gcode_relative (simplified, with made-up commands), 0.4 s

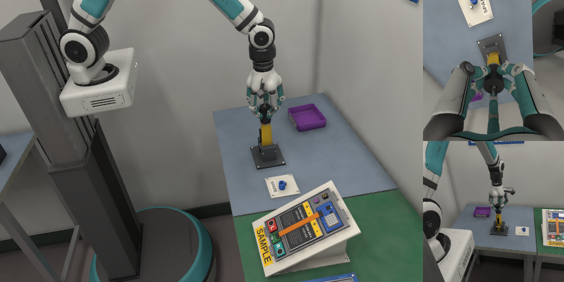R 573 -125 191, 0 0 -100, -31 95 0, 29, tips 0 -23 146, 23 -6 147, 13 19 146, -13 18 146, -21 -7 146. Camera 382 -1022 776, 1 80 -60, 98 -11 -14

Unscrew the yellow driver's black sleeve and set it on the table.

G91 G1 X-0.5 Y0.2 Z1.2 A0.2 B0.1 C40.6 S13.9
M100 (index) -0.3 -1.0 0.8
M100 (middle) 1.0 -1.1 0.7
M100 (ring) 0.3 -1.1 -0.5
M100 (little) -0.5 1.6 0.2
